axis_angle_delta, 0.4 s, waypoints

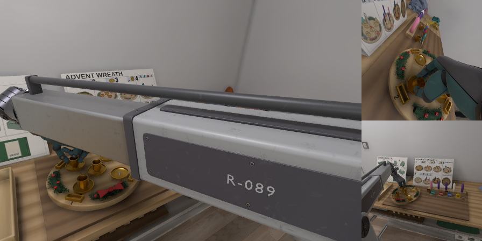R 743 242 68, 1 0 -100, -17 -99 -1, 22, tips 15 29 121, 24 65 123, 6 66 123, -8 28 65, -17 31 57. Base. Camera 126 279 493, 73 -53 -43, -54 -84 10

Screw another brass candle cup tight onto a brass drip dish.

position: 0.1 0.2 0.0; rotation: -0.02 0.04 1.00 9.5; gripper: 2.4; thumb: 0.0 -0.1 0.0; index: 0.0 0.1 0.0; middle: 0.0 0.1 0.0; ring: 0.0 0.0 0.0; little: 0.0 0.0 0.1
base: 0.0 0.0 0.0
